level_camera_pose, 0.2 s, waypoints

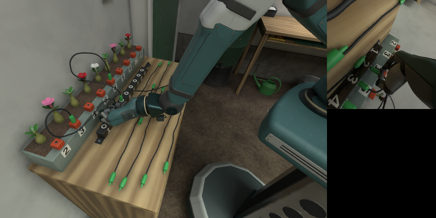R -174 418 388, -72 29 63, -64 6 -77, 0, tips 17 39 107, 19 51 108, 7 45 62. Base. Camera 1335, 4 72 69, 100 -6 0
R456605347428529563436506423000t500500500i500500500m500500500 B500500500

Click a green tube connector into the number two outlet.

R457608347428529563436507423000t502515491i503488492m500499501
